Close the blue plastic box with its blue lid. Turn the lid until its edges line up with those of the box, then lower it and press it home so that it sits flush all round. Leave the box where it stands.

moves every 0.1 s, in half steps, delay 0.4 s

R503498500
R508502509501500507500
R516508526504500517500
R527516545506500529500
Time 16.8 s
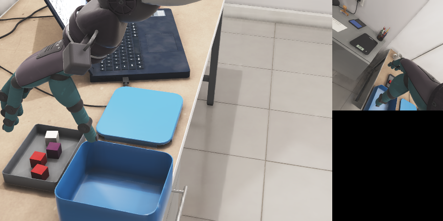C536 R463604381500600500402500521096t515488623i521606624m504606625r487607622l472604602e571518363

R537524560508500540500
R542528569509500548500
R546532576510500549500
R551536585511500551500
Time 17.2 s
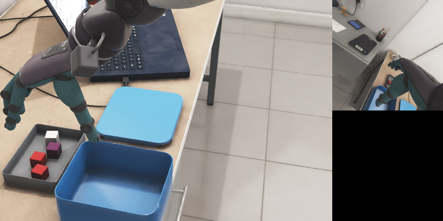C536 R463605383495600501402495521096t515488623i521606624m504606625r487607622l472604602e572518363

R556540597511500551500
R560540609509502548500
R565542618506500542500e582584650
R565544623505500530500e588592638
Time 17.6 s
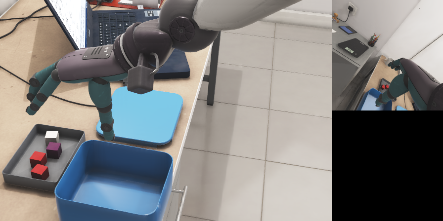C536 R469609394472596506406471520096t515488623i521606624m504606625r487607622l472604602e580517372

R566548628502500521500e592598624
R564548629e597604609
R563550630
R563550630
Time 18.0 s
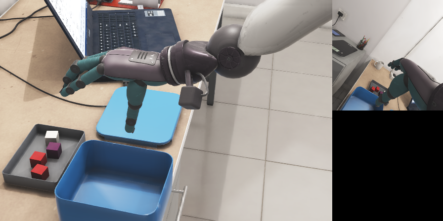C536 R477616411450586511416448518096t515488623i521606624m504606625r487607622l472604602e591526394

R563552627
R558546616500500500500
R546536595
R537526578
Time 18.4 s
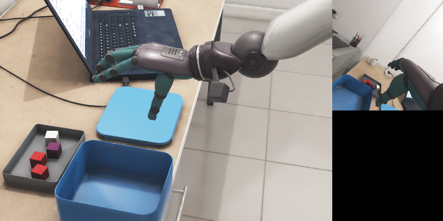C536 R486624431444582512420443517096t515488623i521606624m504606625r487607622l472604602e606541412

R534520568
R534520565
R539530580
R544542599
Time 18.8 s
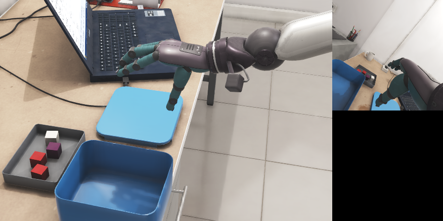C536 R494631448444582511420443517096t515488623i521606624m504606625r487607622l472604602e624567424

R550554615
R548558619
R541556604e470594480
R531548584
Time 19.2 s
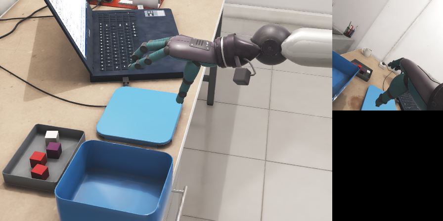C536 R500635460444582512420443517096t515488623i521606624m504606625r487607622l472604602e635600426

R521532556
hold
hold
hold
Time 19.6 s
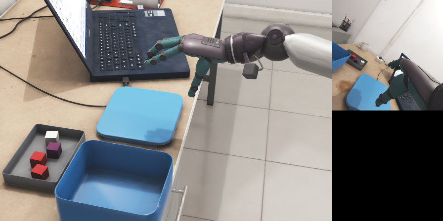C536 R507643478444582511420443517096t515488623i521606624m504606625r487607622l472604602e633620422

R502500499
hold
hold
hold
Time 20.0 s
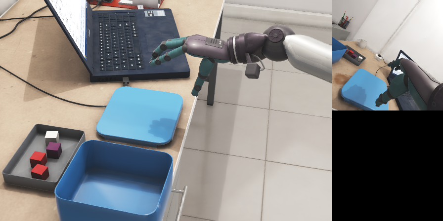C536 R509647483444582511420443517096t515488623i521606624m504606625r487607622l472604602e630625422

hold
R502496496
hold
hold
R502496499
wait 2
R502500499
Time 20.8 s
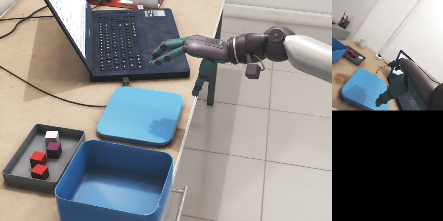C536 R509647483444582512420443517096t515488623i521606624m504606625r487607622l472604602e630625421

R500510497e500516500
R500526497e500532500
R500544497e500550500
R502560499e499562498
R502572499e499570496
R502570499e500568497
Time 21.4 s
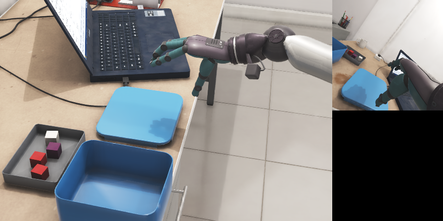C536 R509647483444582512420443517096t515488623i521606624m504606625r487607622l472604602e630625422

R500566497e499564498
R500558497e500560500
R500560497e500560500
R502560499e500560500
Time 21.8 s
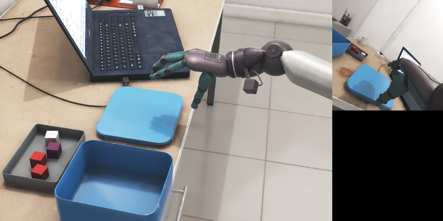C536 R509657483444582512420443517096t515488623i521606624m504606625r487607622l472604602e630634421

R502556499e500558500
R502552499e500556500
R502542499e501550502
R500528497e501538502
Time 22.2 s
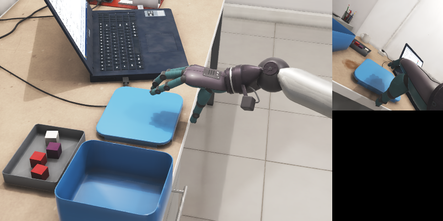C536 R509667483444582512420443517096t515488623i521606624m504606625r487607622l472604602e630644421

Re501520502
hold
R502500499
hold
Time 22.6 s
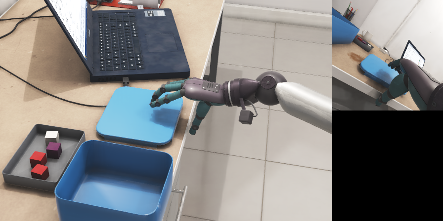C536 R509675483444582512420443517096t515488623i521606624m504606625r487607622l472604602e630653421

hold
Re503492503
R500498497e508470509
Re513444515
Re511430519
Re508426519
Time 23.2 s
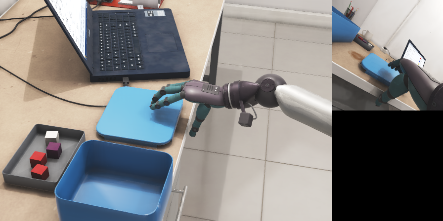C536 R509676483444582512420443517096t515488623i521606624m504606625r487607622l472604602e630655421

Re504426517
Re500426516
Re498430513
Re492434512
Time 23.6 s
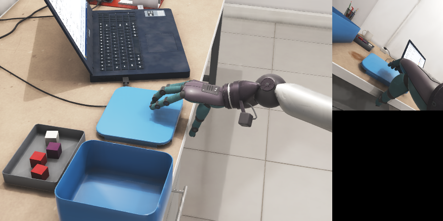C536 R509676483444582512420443517096t515488623i521606624m504606625r487607622l472604602e632649423

Re494440508
Re486438509
Re485440507
hold
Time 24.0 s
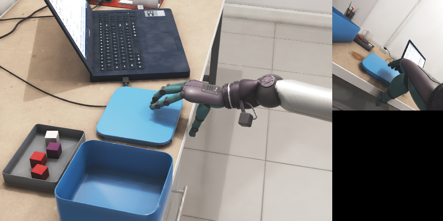C536 R509676483444582512420443517096t515488623i521606624m504606625r487607622l472604602e632637426

hold
hold
hold
hold
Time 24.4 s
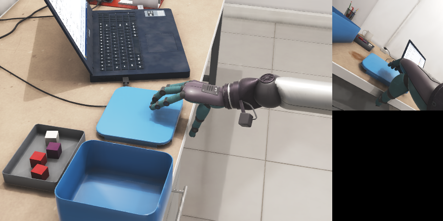C536 R509676483444582512420443517096t515488623i521606624m504606625r487607622l472604602e631627427

hold
hold
hold
R502500499
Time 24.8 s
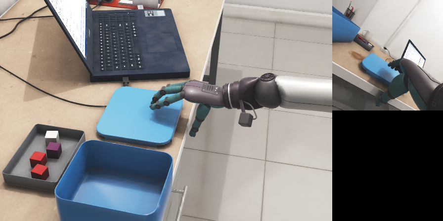C536 R509676483444582512420443517096t515488623i521606624m504606625r487607622l472604602e630625427

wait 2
R500512500
R500526500
R499538498501500502500
R503540497e481486505
R519530495
R539516493
R556508492502502499500
R563504491m500497501
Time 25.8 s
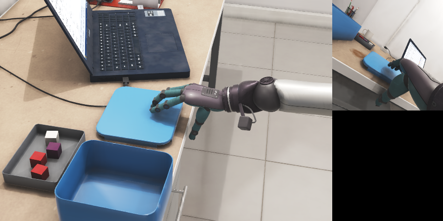C536 R509680483444582512420443517096t515488623i521606624m504606625r487607622l472604602e630627427

R566504497i500497501m500495501
R565504506i500496501
R561504517m500494501
R556504523i500495502m500493501
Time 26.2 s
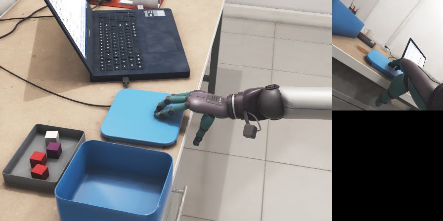C536 R513683482443581512421442517096t515488623i521608623m504610624r487607622l472604602e631624427

R540500519
R525494511i500494502m500492502
R511478504m500492502e467412504
R510460499i499495502m500492502e395316502
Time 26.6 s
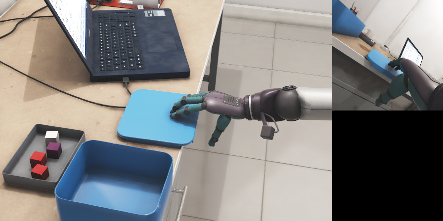C536 R522683483443581513421442517096t515488623i521608623m504610624r487607621l472604602e639624425

R527436495501508504500e383278486
R551412496505520509500m500496500
R572396502507530515500i500502499m500501499
R576404497507530515500i501503499m500505499
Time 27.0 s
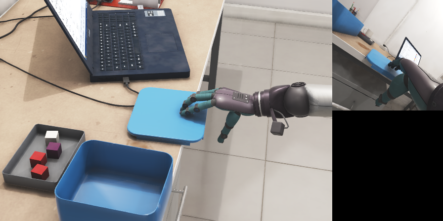C536 R527682485443581512420442517096t515488623i521605624m504607625r487607622l472604602e640621424

R552438490m500505499
hold
R509486495500504503500i500501500
Rm500501500
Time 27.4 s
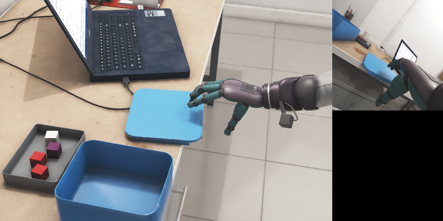C536 R532672484442579516423439521096t515488623i520602625m504601626r487607622l472604602e630593421

hold
hold
hold
Re479486500
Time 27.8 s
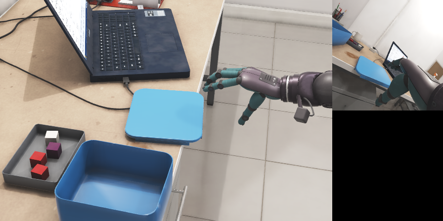C536 R538664483440577522428436526096t515488623i521606624m504606625r487607622l472604602e636587417

Re457472499
Re441462498
Re432460497
Re428462495
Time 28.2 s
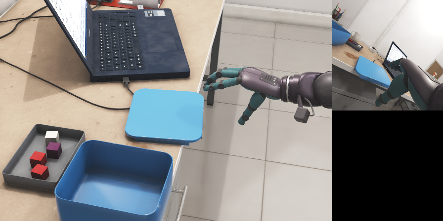C536 R539664483439576523428435526096t515488623i521605624m504606625r487607622l472604602e637587417

R499500498501500502500t500505501i500495501m500494500r500494500l500496502e432470497
R488508495510504512500t500512501i500488501m500488500r500488500l500491505e461502509
R478518490519506523500t500513501i500489500m500488500r500488500
R471526485526510533500t500513500i500492499m500488500r500488500l501494503
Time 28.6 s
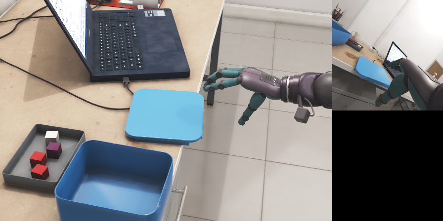C536 R539664483439576522428435526096t515488623i521605624m504606625r487607622l472604602e629582416

R469530485528512536500t500512500i500492499m500488500r500488500l501492503e509582539
R465534483528514539500t500513500i500488500m500488500r500488500l501490502e432564537
R465534483529514538500t500513500i500488500m500488500r500488500l500490502e346546528
R466530487530512535500t500511500i500488500m500488500r500488500l500487500e299544515
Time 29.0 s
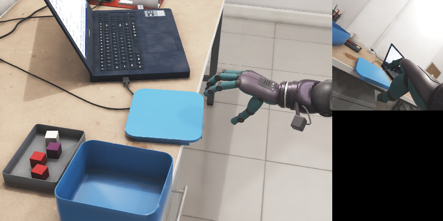C536 R536666482435570527434429524079t515500624i521593626m504595625r488595622l472596607e622581417

R468526490531512534500t500505500i500493500m500493500r500493500l500492500e300558504
R470520489530512532500t500506499m500498499r500495500l500492500e326572495
R471520488529510531500t500501500i500496500m500497500r500497500e360584492
R471520488526510531500t500503500l500497500e389586489
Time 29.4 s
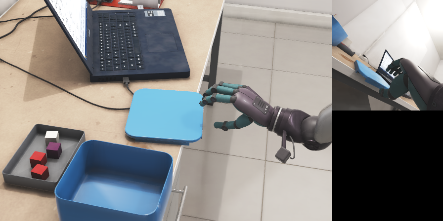C536 R530671480424551541451414516050t515515624i521580625m504580625r488580622l473585609e615591423

R474520488523508528500t500507499i500495499e412584488
R474518488521508524500t501520496i500489498m500495499e429576487
R478516490518506521500t502523493i500487497m500493498e440568485
R481514490515506518500t500494501i500503501m500500501e456560488
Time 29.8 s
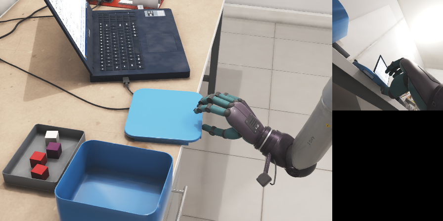C536 R526674479420530552467406505038t515521624i521573625m504574625r488573622l473575609e587601424

R485512492511504517500t499484504m500503501e468552490
R489508493510504512500t499480505i500510502e478540492
R493504495t499491502i500503501e486528496
R497502497504502505500t500499500i500501500e492514496
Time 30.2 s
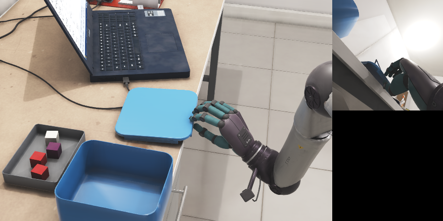C536 R522676478419514558480402495010t516539620i521562623m504567624r488572622l473574609e575613422

Rt500502499
hold
hold
Rt500501500
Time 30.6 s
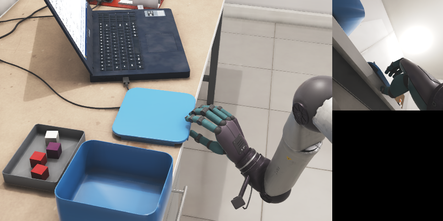C536 R520677478420506560486401490037t515519625i521572626m504571625r488572622l473574609e570620421

hold
Rt500504500i500495500m500495500r500495500l500495500
Rt500504500
Rt500504500i500495500m500495500r500495500l500495500
Rt500504500i500495500m500495500r500495500l500495500
Rt500504500i500495500m500495500r500495500l500495500
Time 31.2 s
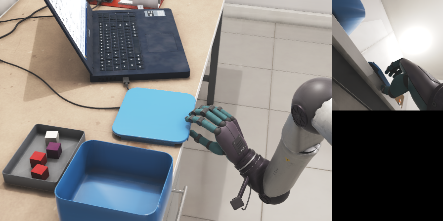C536 R520678478420505560487401490034t515522624i521572625m504571625r488572622l473574609e570621421

Rt500504500i500495500m500495500r500495500l500495500
Rt500504500i500495500m500495500r500495500l500495500
Rt500504500i500495500m500495500r500495500l500495500
Rt500499500i500494500m500495500r500495500l500495500
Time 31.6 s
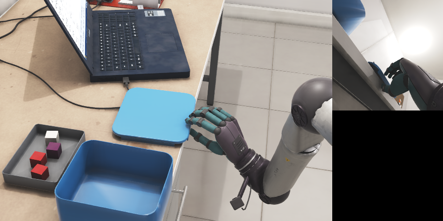C536 R520678478420505560487401490022t515527624i521565626m504564625r488565622l473567609e570621421

Ri500499500m500495500r500495500l500495500
Ri500500499m500495500r500495500l500495500
Rt500502500i500499499m500499500r500494500l500494500
Rt501514496i499490497m500497498
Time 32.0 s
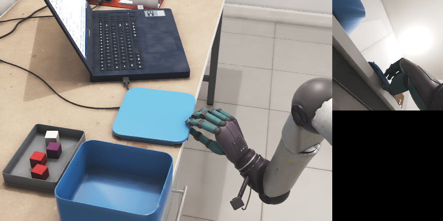C536 R520678478420505560487401490014t515530625i521560626m504558625r488559622l472561609e570621421

Rt502526491i499484495m501494496
R500498497t503534486i499479492m501490495
Rt503531486i499479491
Rt504526488r500499500l500499500
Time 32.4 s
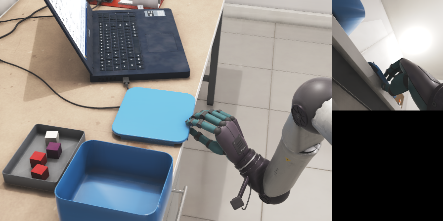C536 R520678478420505560487401490013t515529625i521559626m504556626r488552622l472554609e570621421

Ri493482492
R497500497i492484493
Ri494483493
hold
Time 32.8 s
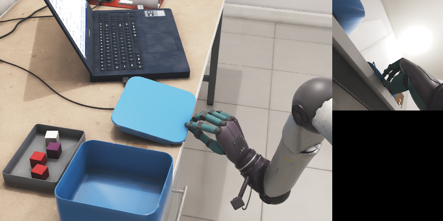C536 R520677478420505560487401491001t517537623i528555625m505551624r488551622l472553609e570621421

Rt502525488m500495497l500501500
R499496498t500510497i497496498m499509502r499513503l497511502
Rt500473507i499525504m499530506r498536504l496531501
R500496497t497443505i499548501m500550503r499550501l498543496
